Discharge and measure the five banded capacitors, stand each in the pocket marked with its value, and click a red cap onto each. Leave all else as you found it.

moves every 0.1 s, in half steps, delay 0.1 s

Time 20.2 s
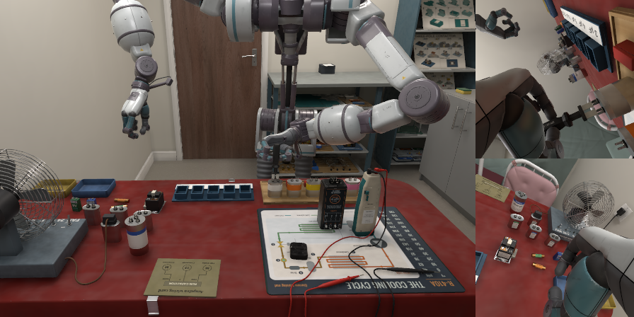C523 R410599534500600500464500407010t524537633i526580635m508554593e392445608 L534608505497507400600508498005t522461633i527427637m509444578e642558493

L502504499t505488495i502512493
hold
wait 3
L500504500500500497500
hold
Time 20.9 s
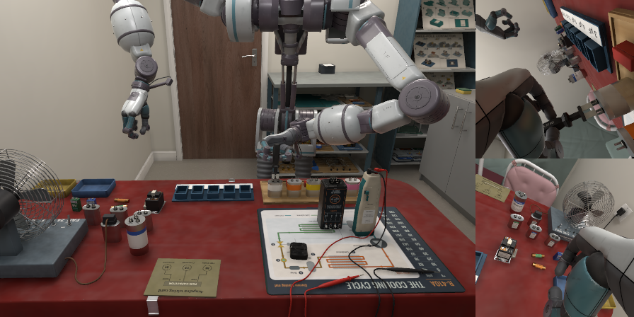C523 R410599534500600500464500407010t524537633i526580635m508554593e392445608 L534608505497508400600508498005t522461633i527427636m509444578e642558493

hold
L502506499
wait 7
Lt506488495
hold
hold
hold
L513486500e530500513
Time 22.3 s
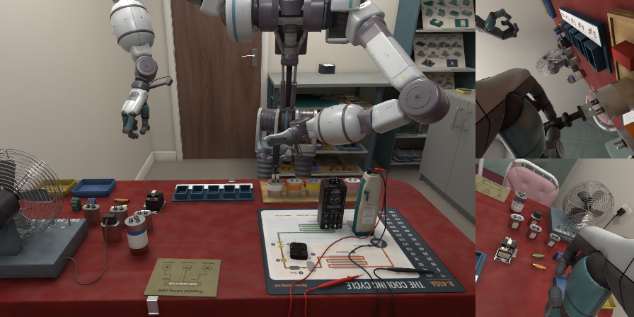C523 R410599534500600500464500407010t524537633i526580635m508554593e392445608 L534608505497508400600507498005t523461634i527427636m509444578e642558493

L530476500e564500529
L557478500e610502557
L577494500e634500579
L577506502e623500581
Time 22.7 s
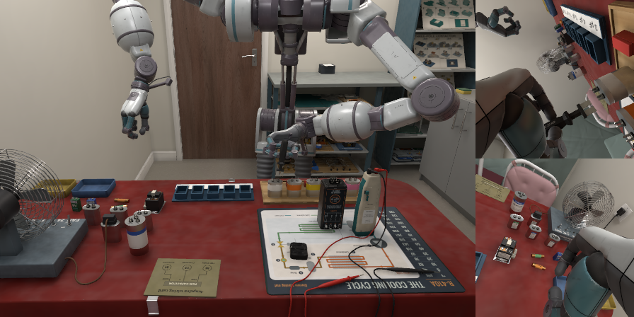C523 R410599534500600500464500407010t524537633i526580635m508554593e392445608 L541605505498509400600506499005t526462634i527428636m509444578e653558498

L556508501e590496563
L527506500e546498535
hold
hold
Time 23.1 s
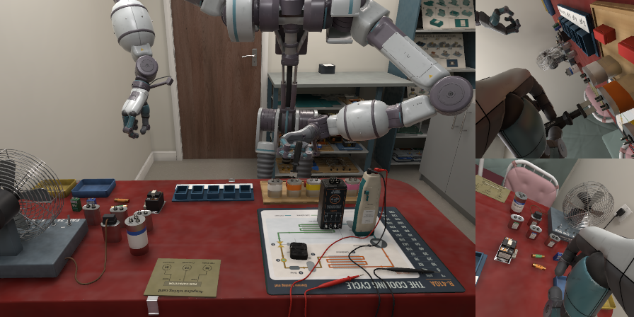C523 R411599534500600500464500407010t524537633i526580635m508554593e392445608 L551606505498508400600507498005t526462634i527428636m509444578e672558511

L498502501
hold
hold
L500502500502498496500
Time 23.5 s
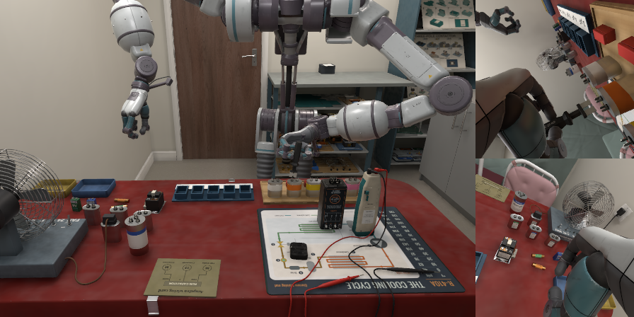C523 R410599534500600500464500407010t524537633i526580635m508554593e392445608 L551606505498508400600507498005t526462634i527428636m509444578e673558511

L499502498507496492500
L497502500510496487500
L497500500512494486500
L499502498509494488500
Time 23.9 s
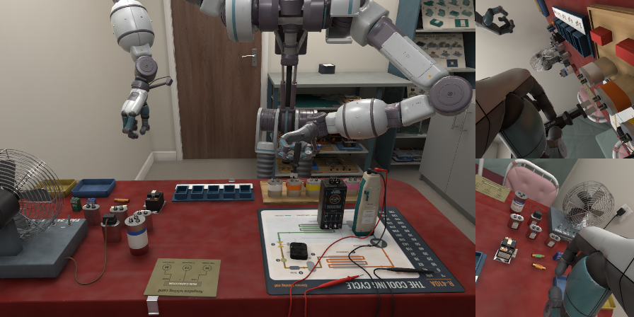C523 R410599534500600500464500407010t524537633i526580635m508554593e392445608 L551607505500511401600502500005t526462634i527428636m509444578e672558511

L499502498507496492500
L500500500504498495500
hold
hold
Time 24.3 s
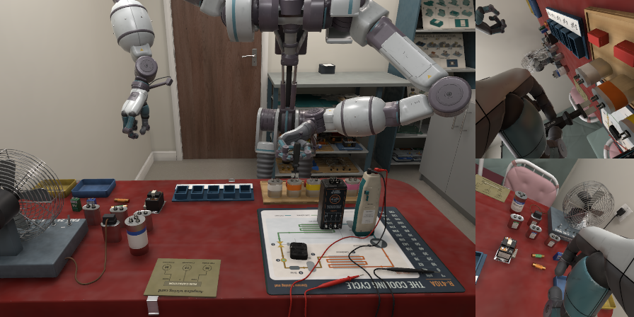C523 R410599534500600500464500407010t524537633i526580635m508554593e392445608 L551607505504516401600495503005t526462634i527428636m509444578e671559510

Lt501487494i502511494
hold
L500502500
L501506502
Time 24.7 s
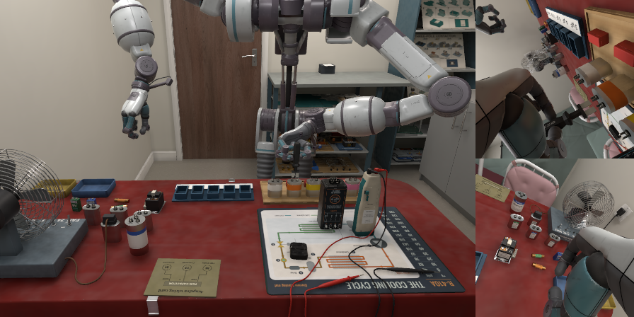C523 R410599534500600500464500407010t524537633i526580635m508554593e392445608 L551607505504516401600495503005t526462634i527428636m509444578e671559510

L501508502
L500510500502502499500
L500510500
L500512500
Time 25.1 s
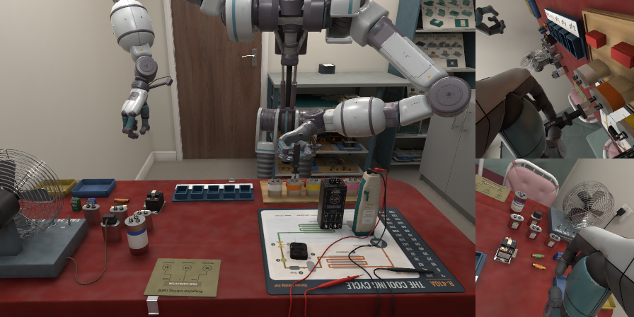C523 R410599534500600500464500407010t524537633i526580635m508554593e392445608 L551608505503517401600495502005t525462634i527428636m509444578e671559511

hold
L500506500500500500500
hold
hold
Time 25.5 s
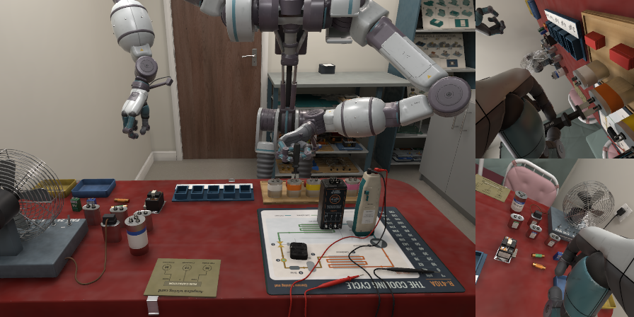C523 R410599534500600500464500407010t524537633i526580635m508554593e392445608 L551609505503517401600495502005t524462634i527428636m509444578e671559511

L502504499500500500500
hold
L502504499500500503500
L502504499
hold
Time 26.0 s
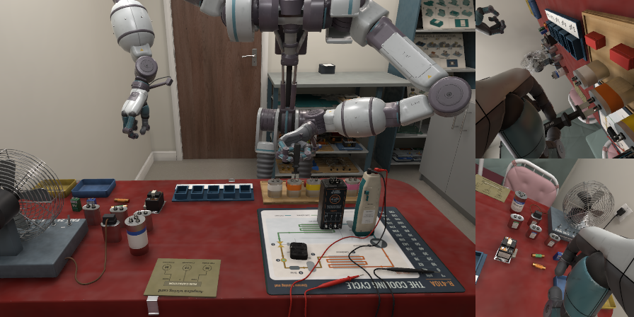C523 R410599534500600500464500407010t524537633i526580635m508554593e392445608 L551609505503517402600496502005t524462634i527428636m509444578e671559511

hold
hold
L500506500
hold
hold
L502504499
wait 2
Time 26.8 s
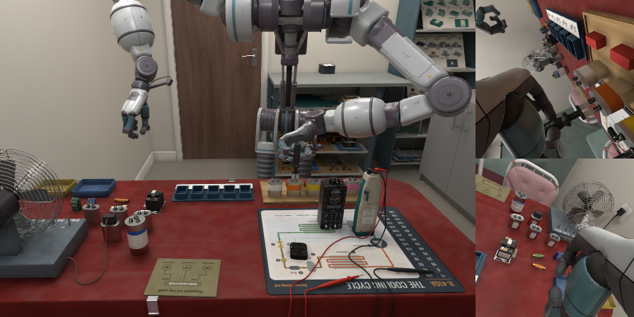C523 R410599534500600500464500407010t524537633i526580635m508554593e392445608 L551609505503517401600496503005t524462634i527428636m509444578e672559511

L500506500
hold
hold
L502504499
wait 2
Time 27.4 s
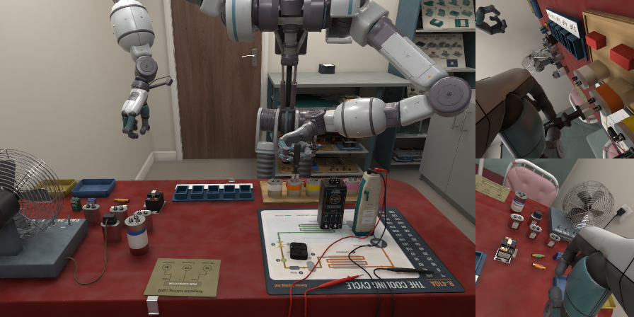C523 R410599534500600500464500407010t524537633i526580635m508554593e392445608 L551609505503517401600497503005t524462634i527428636m509444578e672559512

hold
L500506500
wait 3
L512486499
L529476498500500497500
L556478498e555456516
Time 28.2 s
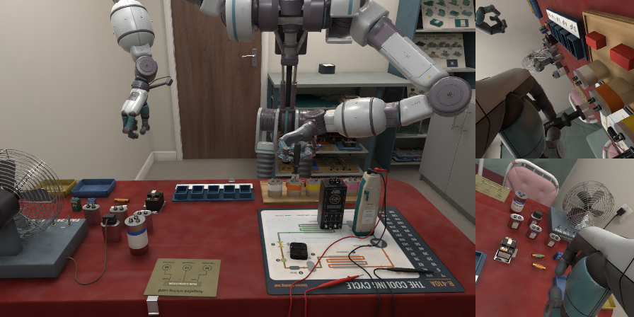C523 R410599534500600500464500407010t524537633i526580635m508554593e392445608 L552608505503517402600496503005t524462634i527428636m509444578e673559512

L576494501500500497500
L571506502e574458545
L553510500e560476550
L528508501e535492534
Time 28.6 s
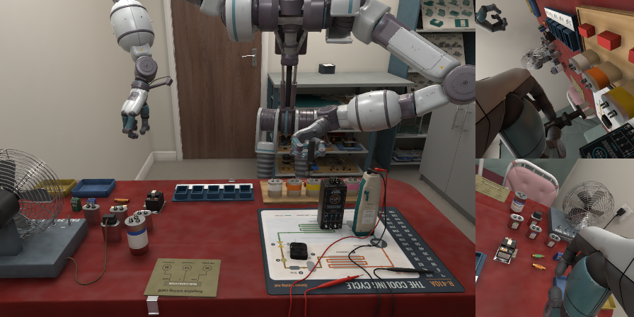C523 R410599534500600500464500407010t524537633i526580635m508554593e392445608 L564606505503517402600495502005t525462634i527428636m509444578e685550517

Le514498515
hold
hold
hold
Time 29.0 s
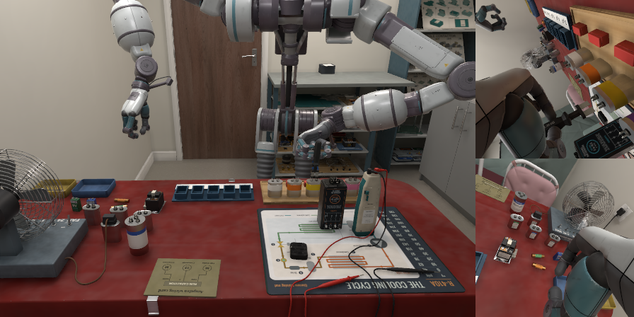C523 R410599534500600500464500407010t524537633i526580635m508554593e392445608 L568606505503517402600495502005t525461634i527428636m509444578e690549522

hold
hold
L498506501503504498500
L500514503508506497500
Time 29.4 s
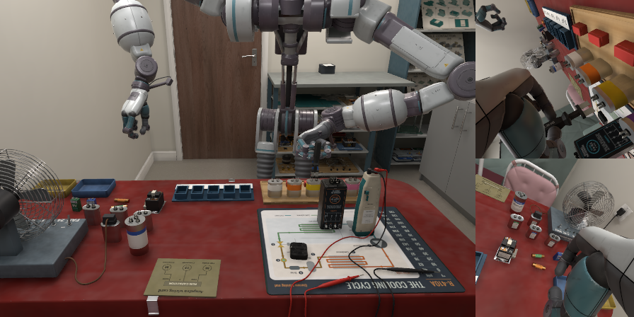C523 R410599534500600500464500407010t524537633i526580635m508554593e392445608 L568607505503517402600495502005t525461633i527428636m509444578e690549522

L501516502
L501514502
L501514502
hold
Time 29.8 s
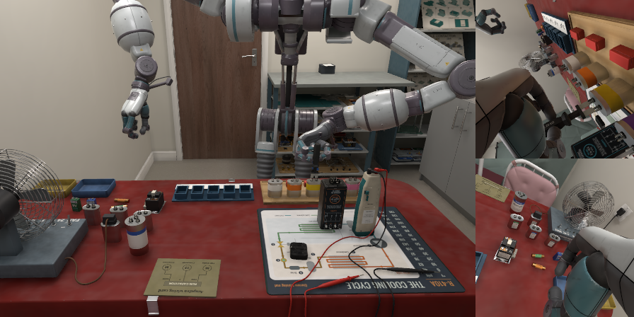C523 R410599534500600500464500407010t524537633i526580635m508554593e392445608 L568609505501520402600493500005t524461633i527428636m509444578e691548522

L502508499
hold
hold
L502504499
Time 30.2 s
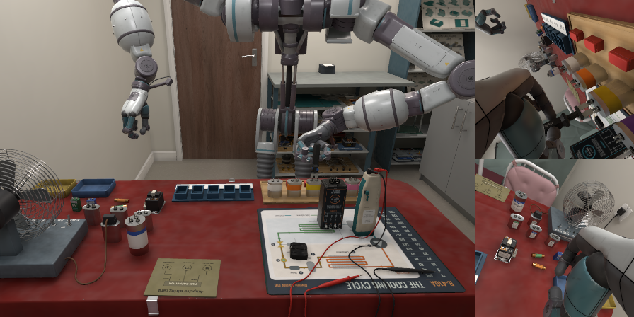C523 R410599534500600500464500407010t524537633i526580635m508554593e392445608 L568609505501520402600494500005t524461633i527427636m509444578e691548522

hold
hold
hold
L502506499
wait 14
L514486499
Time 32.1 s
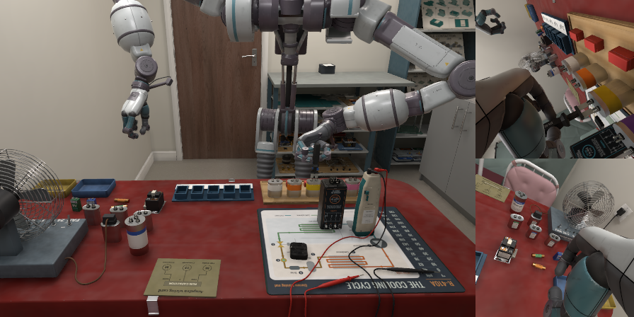C523 R410599534500600500464500407010t524537633i526580635m508554593e392445608 L568609505501520402600494500005t524461633i527427636m509444578e691548522

L530476500
L559480498
L578496501
L575506504e564448565
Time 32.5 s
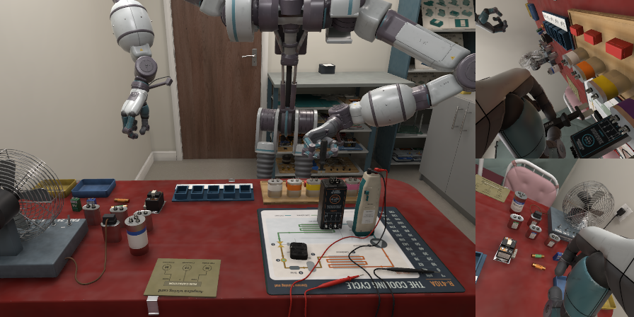C523 R410599534500600500464500407010t524537633i526580635m508554593e392445608 L576606505501521402600493500005t525461634i527428636m509444578e697542526

L554510502
L527508500
L509504498
hold
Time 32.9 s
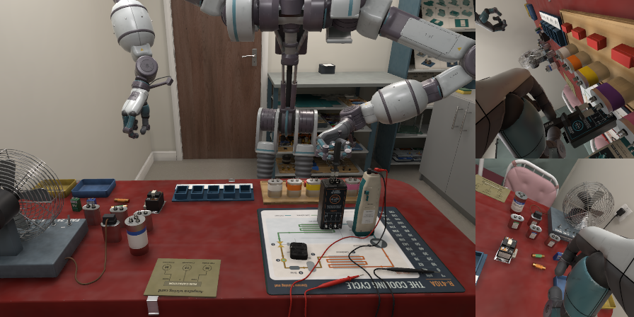C523 R411599534500600500464500407010t524537633i526580635m508554593e392445609 L585607506501520402600493500005t525461634i527428636m509444578e706534536

hold
hold
L501504502501500502500
L502510499505500504500
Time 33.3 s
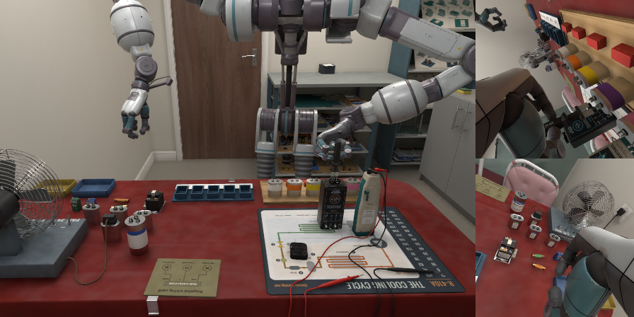C523 R410599534500600500464500407010t524537633i526580635m508554593e392445608 L585607505501520402600493500005t525461634i527428636m509444578e706534536

L500514497508500504500
L500512497
L500512500
L501514502
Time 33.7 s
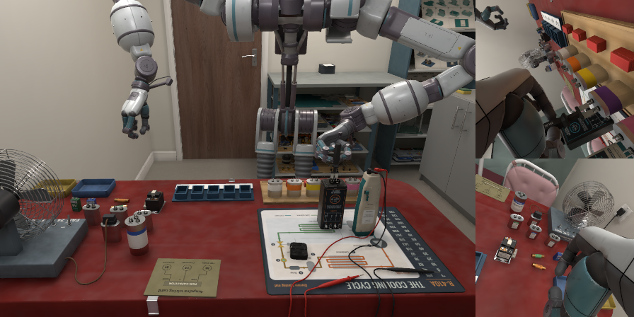C523 R410599534500600500464500407010t524537633i526580635m508554593e392445608 L585609505500523403600496499005t524461633i527427636m509444578e706534536

L503510500
L503506500
L502504499
hold
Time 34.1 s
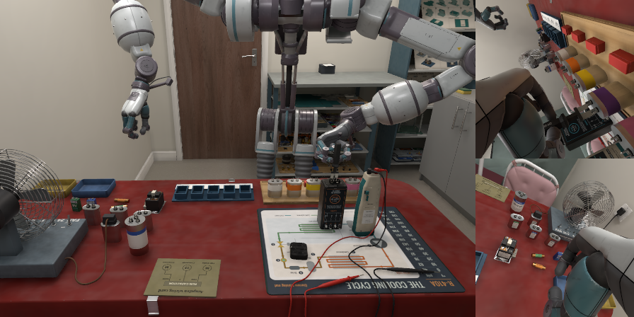C523 R410599534500600500464500407010t524537633i526580635m508554593e392445608 L585610506500524403600496499005t524461633i527427636m509444578e706534536

hold
hold
hold
hold
L502506499
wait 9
L502504499
hold
hold
hold
L513486500
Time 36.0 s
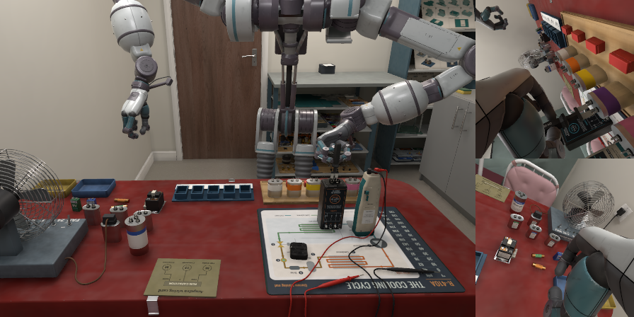C523 R410599534500600500464500407010t524537633i526580635m508554593e392445608 L585610505500524403600496499005t524461633i527427636m509444578e706534536

L530476500
L557480500
L577496502498498501500
L575506504
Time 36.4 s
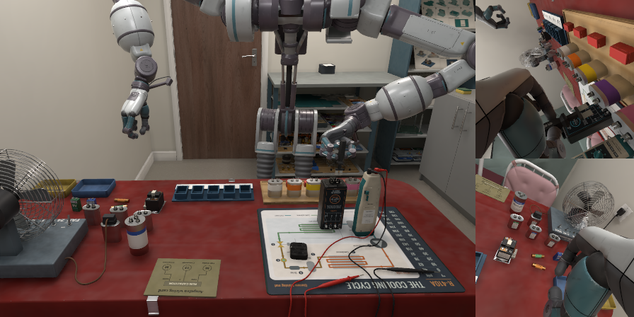C523 R410599534500600500464500407010t524537633i526580635m508554593e392445608 L590606505501524403600496499005t525461633i527428636m509444578e711528541

L554510502
L527508500
hold
hold
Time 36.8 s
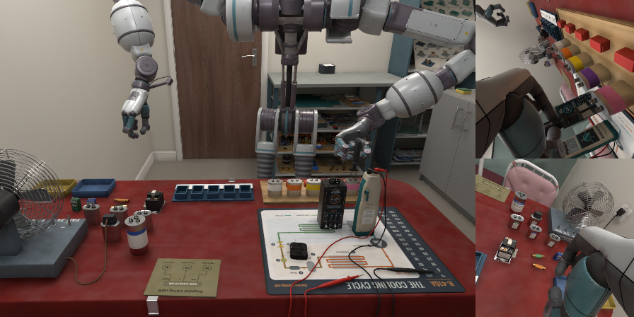C523 R410599534500600500464500407010t524537633i526580635m508554593e392445609 L602608506501523403600496500005t525461633i527428636m509444578e716520548

hold
hold
L500502500502500499500
L497508500503500498500
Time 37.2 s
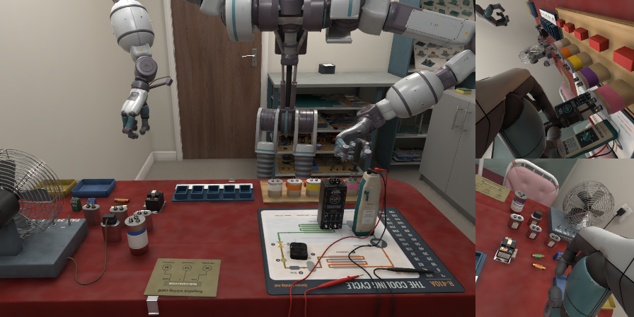C523 R410599534500600500464500407010t524537633i526580635m508554593e392445608 L602608506501523403600496500005t525461633i527428636m509444578e716520548

L497512500503500498500
L497514500
L500512500
L501512502
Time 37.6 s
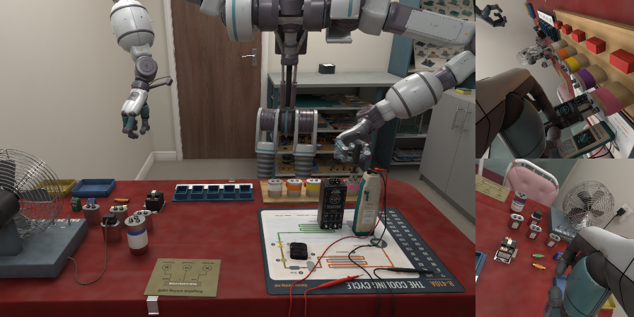C523 R410599534500600500464500407010t524537633i526580635m508554593e392445608 L602610505501524403600495500005t524461633i527428636m509444578e716521548

hold
L500508500
hold
L502504499
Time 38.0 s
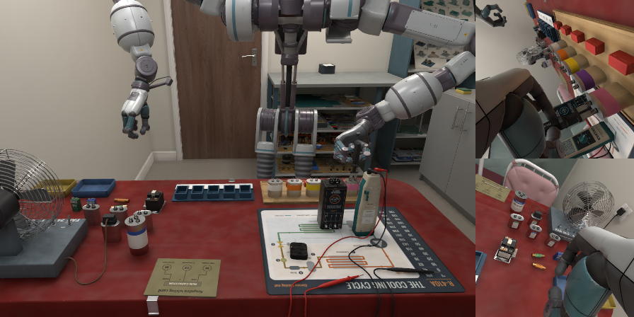C523 R410599534500600500464500407010t524537633i526580635m508554593e392445608 L602610506501525403600495500005t524461633i527428636m509444578e715521547

hold
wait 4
L500506500
hold
L500504500
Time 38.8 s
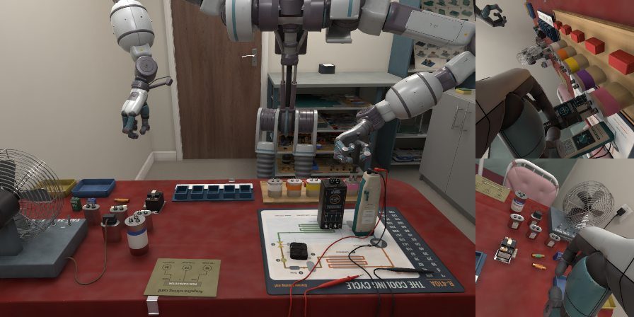C523 R410599534500600500464500407010t524537633i526580635m508554593e392445608 L602610505501525403600495500005t524461633i527428636m509444578e715521547

hold
Lt505487495i502511495
L500506500
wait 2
L501504502
hold
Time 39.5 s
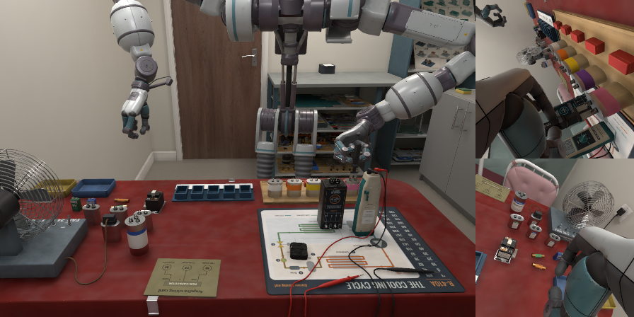C523 R410599534500600500464500407010t524537633i526580635m508554593e392445608 L602610505501525403600495500005t525461634i527428636m509444578e715521547

hold
L500506500
hold
hold
L497482492503498500500
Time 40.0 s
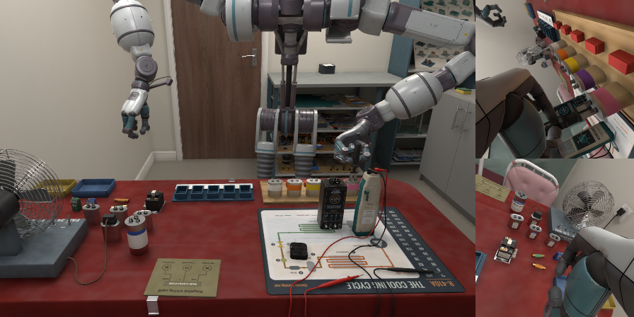C523 R410599534500600500464500407010t524537633i526580635m508554593e392445608 L602610505501525403600495500005t525461634i527427636m509444578e715521547

L486466485505496504500
L452464476514488512500
L415478474524480519500
L384488469535472526500e431588404
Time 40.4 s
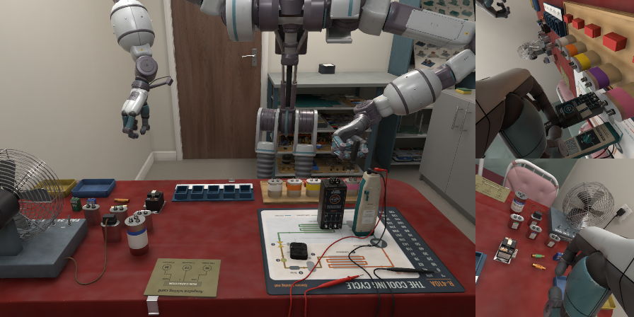C523 R411599534500600500464500407010t524537633i526580635m508554593e392445608 L596605502505531405600500505005t526461634i527427636m509444578e715521547

L372494469538468531500t501488494i502511494e407600390
L366498468540466533500e390602390
L366500468541466532500e383596400
L369500465542468533500e380584410
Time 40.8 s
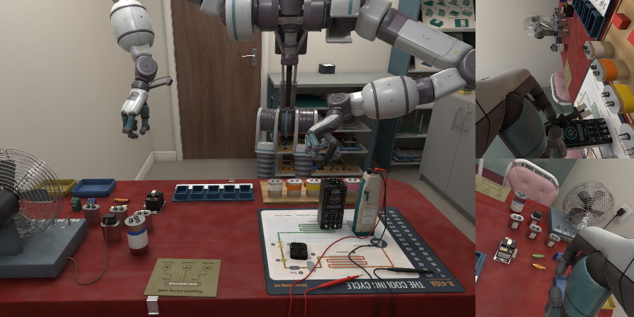C523 R410599534500600500464500407010t524537633i526580635m508554593e392445608 L571605496515557419594516529005t526461634i527427636m509444578e698539527

L371504461542468533500e381574421
L377508452540466533500e384562435
L381512444540466533500e392552449
L388520437540468533500e403544460
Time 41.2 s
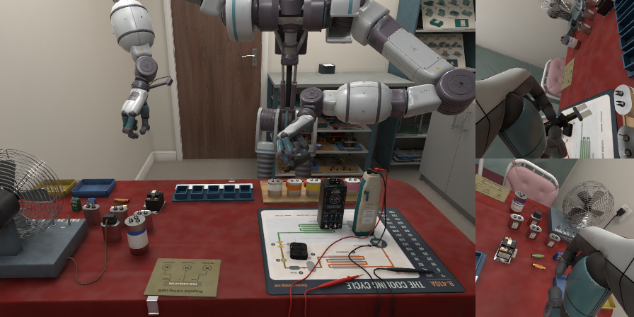C523 R410599534500600500464500407010t524537633i526580635m508554593e392445608 L546608489515581443580524555005t526461634i527427636m509444578e674555510

L391528431540470533500e412540469
L397532422537470532500e418536477
L402536419537468532500e424534485
L406540418537470532500e426534491
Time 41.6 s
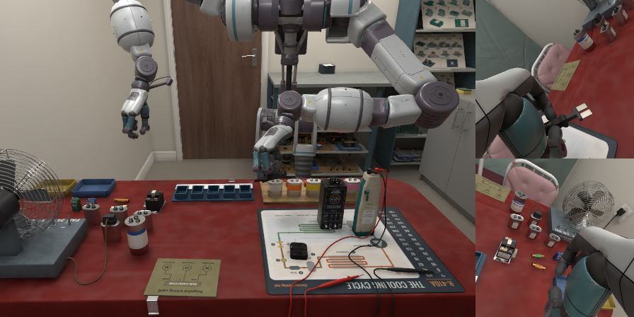C523 R410599534500600500464500407010t524537633i526580635m508554593e392445608 L524614476505595470560521577005t526461634i527427636m509444578e655563503

L406542418537470532500e425534494
L410550420536470531500e426536498
L418562427532472529500e428538507
L438580441525478524500e442538516
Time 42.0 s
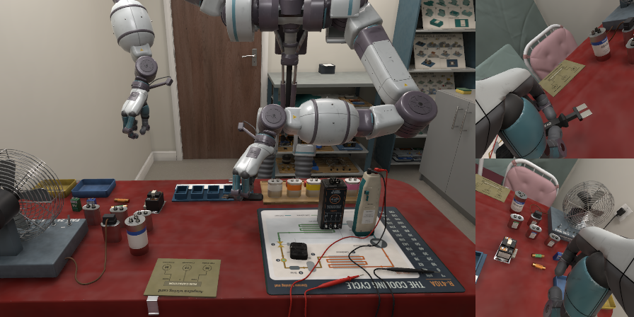C523 R410599534500600500464500407010t524537633i526580635m508554593e392445608 L504623461488599497538508592005t526461634i527427636m509444578e638570501

L456590458516484518500e456536521
L479588476508490511500
L492572489
L502550496t500488495
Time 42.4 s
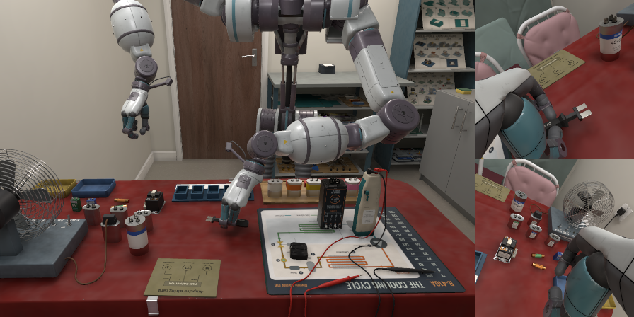C523 R410599534500600500464500407010t524537633i526580635m508554593e392445608 L495640454478597507528499596005t526461634i527427636m509444578e627577504

L503532500
hold
hold
hold
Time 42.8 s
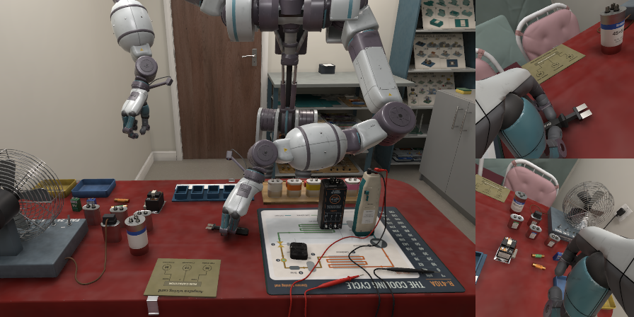C523 R410599534500600500464500407010t524537633i526580635m508554593e392445608 L495645453477597506528501596004t526461634i527427636m509444578e626579506

hold
Lt500494497i501506497
Lt500499500i500501500
L503502500t500501500i500499500
Lt500501500
Re496508515 Lt500501500i500499500
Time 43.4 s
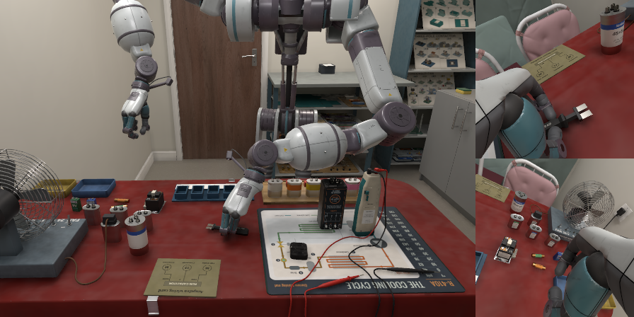C523 R410599534500600500464500407010t524537633i526580635m508554593e392445608 L495644453477597506528501596006t526462634i527427636m509444578e626580507

Re494516529 Lt500502500i500499500
Re492518539 Lt500506500i499494500m500500501
Re494520535 Lt499509501i498489499m500501506
Re493518538 L499496498t499508500i499488499m500500507
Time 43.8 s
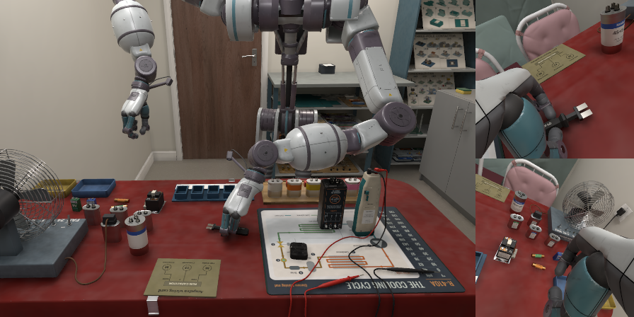C523 R410599534500600500464500407010t524537633i526580635m508554593e391448613 L495645454478597506528501596010t526465634i526424636m509444579e626580507

Re494522532 Lt499502499i500494499m500500507
Re495520534 Lt499498499i500499500m500500507
Re496522531 Li500502500m500501506
Re496518531 Lm500501505
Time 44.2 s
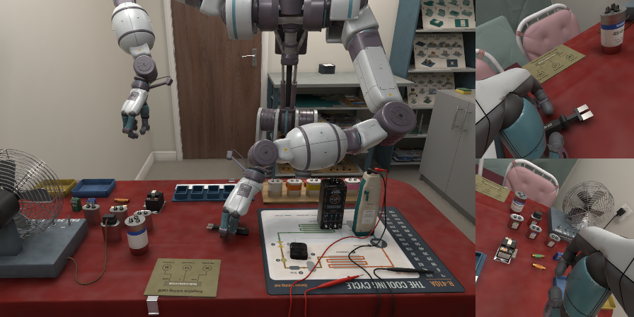C523 R410599534500600500464500407010t524537633i526580635m508554593e390452620 L495645453477597506528501596020t524470633i526414635m509445588e626579507

Re497520530 Lt500499500
Re497522530
Re497522530
R499498498e497518530
